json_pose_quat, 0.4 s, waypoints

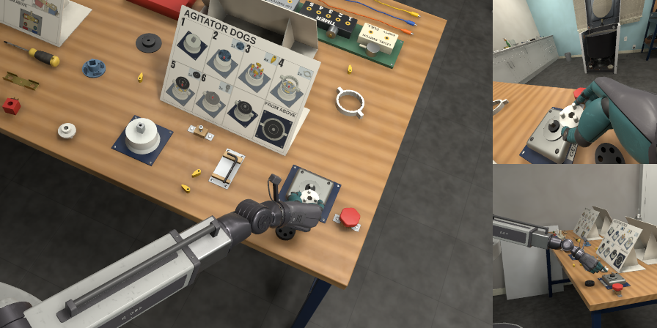R 754 -220 96, 74 19 -65, 25 -97 -1, 23, tips 14 15 122, 15 73 123, 7 33 70, -8 28 64, -17 31 57. Camera 64 -391 1377, 45 25 -86, 58 -81 7
{"arm": {"position": [0.754, -0.220, 0.096], "rotation": [0.056, -0.901, -0.111, -0.415], "gripper": 0.023, "thumb": [0.014, 0.015, 0.122], "index": [0.015, 0.073, 0.123], "middle": [0.007, 0.033, 0.070], "ring": [-0.008, 0.028, 0.064], "little": [-0.017, 0.031, 0.057]}}

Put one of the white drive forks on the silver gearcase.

{"arm": {"position": [0.755, -0.226, 0.094], "rotation": [0.052, -0.902, -0.105, -0.414], "gripper": 0.009, "thumb": [0.015, 0.033, 0.118], "index": [0.017, 0.056, 0.120], "middle": [0.007, 0.032, 0.071], "ring": [-0.008, 0.028, 0.062], "little": [-0.017, 0.031, 0.058]}}
